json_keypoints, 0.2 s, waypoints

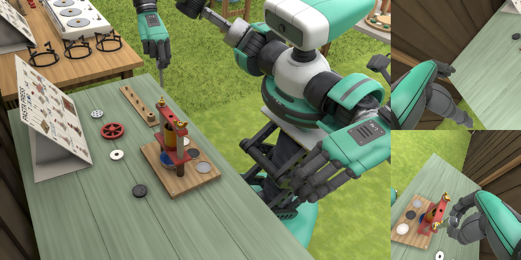R 499 -170 1142, 0 -1 -100, 12 99 -1, 20, tips 15 28 124, 24 63 126, 7 64 125, -10 43 56, -22 41 51. L 459 398 1185, 0 0 -100, -95 30 0, 96, tips 15 12 123, 21 -106 124, 4 -106 125, -13 -107 122, -28 -104 102. Base. Camera 836 561 1592, -40 -63 -67, -86 51 3
{"right": {"points": [498.7, -169.3, 1262.0, 496.7, -190.0, 1142.1, 501.4, -149.9, 1141.9], "thumb": [14.9, 28.2, 124.3], "index": [23.8, 62.9, 125.7], "middle": [6.6, 64.2, 125.0], "ring": [-9.7, 42.8, 55.9], "little": [-22.0, 41.5, 50.7]}, "left": {"points": [458.9, 397.9, 1305.2, 403.6, 415.2, 1185.2, 514.2, 380.2, 1185.2], "thumb": [15.1, 12.0, 123.1], "index": [21.1, -105.7, 124.2], "middle": [4.0, -106.2, 125.3], "ring": [-12.5, -106.9, 121.5], "little": [-28.1, -104.4, 102.2]}, "base": [0.0, 0.0, 0.000]}

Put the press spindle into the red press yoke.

{"right": {"points": [505.0, -126.2, 1252.7, 505.9, -139.0, 1132.7, 504.5, -113.6, 1132.6], "thumb": [16.8, 44.4, 119.8], "index": [22.2, 53.4, 122.9], "middle": [6.2, 57.9, 122.6], "ring": [-9.8, 42.3, 56.1], "little": [-21.6, 41.3, 50.9]}, "left": {"points": [458.9, 398.2, 1305.1, 403.6, 415.5, 1185.1, 514.2, 380.5, 1185.1]}}
